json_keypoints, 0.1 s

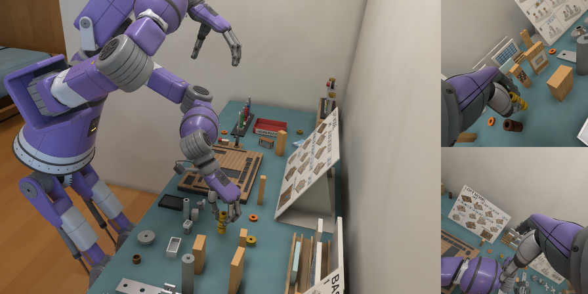R 462 -26 1304, 0 0 -100, 100 0 0, 96, tips 15 -12 123, 21 106 124, 4 106 125, -13 107 122. L 547 -176 894, 0 0 -100, -96 27 0, 14, tips 15 -33 123, 24 -61 125, 4 -62 125, -10 -41 57. Base. Camera 721 -963 1552, -21 86 -47, 96 27 6
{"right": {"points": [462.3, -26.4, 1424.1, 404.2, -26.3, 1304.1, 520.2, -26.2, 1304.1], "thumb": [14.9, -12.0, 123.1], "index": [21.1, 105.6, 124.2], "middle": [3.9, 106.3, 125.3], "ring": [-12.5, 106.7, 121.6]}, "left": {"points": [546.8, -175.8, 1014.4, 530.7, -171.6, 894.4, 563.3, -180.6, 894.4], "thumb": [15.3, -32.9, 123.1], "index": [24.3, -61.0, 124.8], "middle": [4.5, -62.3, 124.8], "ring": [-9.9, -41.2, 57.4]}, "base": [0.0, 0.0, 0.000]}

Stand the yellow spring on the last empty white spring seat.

{"right": {"points": [461.9, -26.0, 1424.0, 403.9, -25.9, 1304.0, 519.9, -25.9, 1304.0]}, "left": {"points": [543.1, -147.9, 1043.4, 533.4, -145.6, 923.4, 553.0, -150.8, 923.4], "thumb": [16.3, -51.9, 116.1], "index": [21.4, -49.0, 121.0], "middle": [5.5, -50.3, 118.8], "ring": [-9.9, -42.0, 55.8]}, "base": [0.0, 0.1, 0.000]}
